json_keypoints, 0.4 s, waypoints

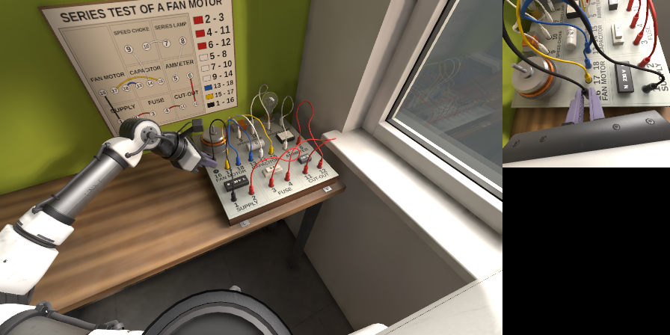R 716 -82 87, 16 -62 -77, -97 -24 0, 11. Base. Camera 244 -28 566, 63 -24 -74, -35 -94 0
{"arm": {"points": [697.4, -7.3, 179.0, 731.1, -78.4, 87.1, 701.0, -86.0, 87.1]}, "base": [0.0, 0.0, 0.000]}

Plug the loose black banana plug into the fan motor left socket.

{"arm": {"points": [697.0, -6.9, 177.2, 725.8, -79.4, 85.4, 705.9, -84.4, 85.4]}}
